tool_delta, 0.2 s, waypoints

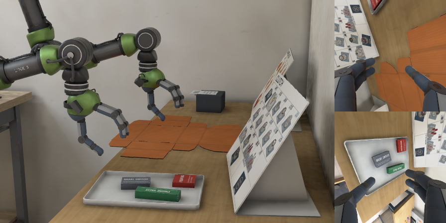R -146 353 1184, 60 79 -13, 77 -61 -17, 65, tips 0 -42 146, 12 41 146, -12 41 146. L 5 352 1519, 50 78 -37, -63 62 47, 65, tips 0 42 145, 12 -41 147, -12 -41 147. Base. Camera 1367, 0 23 97, 100 1 0

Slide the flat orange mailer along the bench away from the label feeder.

R500500500500500500501t500500500i500500500m500500500 L500500500500500500501t500500500i500500500m500500500 B508549525
